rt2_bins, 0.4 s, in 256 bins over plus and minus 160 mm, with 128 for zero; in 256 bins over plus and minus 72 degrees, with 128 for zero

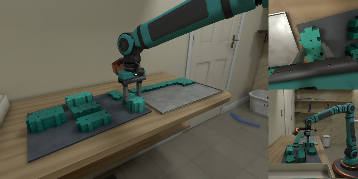R 664 189 56, 0 0 -100, -2 100 0, 55. Camera 177 508 316, 77 -52 -36, -57 -82 -2

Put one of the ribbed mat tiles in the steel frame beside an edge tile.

0 129 126 135 128 128 128 147
